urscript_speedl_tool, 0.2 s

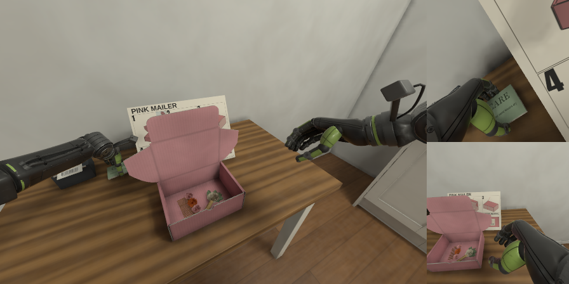R 209 249 315, -64 77 -2, -10 -5 99, 34, tips 15 22 125, 21 71 126, 4 72 125, -12 72 122, -27 74 109. L -405 486 499, -1 100 1, 51 2 -86, 70, tips 15 -4 125, 21 -89 125, 4 -89 126, -13 -87 122, -27 -85 110. Base. Camera 1334, 0 58 82, 100 0 0

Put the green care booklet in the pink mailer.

speedl(in_tool([0.000, -0.002, -0.001, 0.00, 0.00, 0.00]), a=5) # right
rq_move(164) # right
set_thumb([0.000, 0.000, 0.000]) # right
set_index([0.000, 0.000, 0.000]) # right
set_middle([0.000, 0.000, 0.000]) # right
set_ring([0.000, 0.000, 0.000]) # right
set_little([0.000, 0.000, 0.000]) # right
speedl(in_tool([-0.031, 0.143, -0.119, 0.01, -0.05, -0.07]), a=5) # left
rq_move(109) # left
set_thumb([0.000, 0.000, 0.000]) # left
set_index([0.000, 0.000, 0.000]) # left
set_middle([0.000, 0.000, 0.000]) # left
set_ring([0.000, 0.000, 0.000]) # left
set_little([0.000, 0.000, 0.000]) # left
set_base([0.000, 0.000, 0.00])
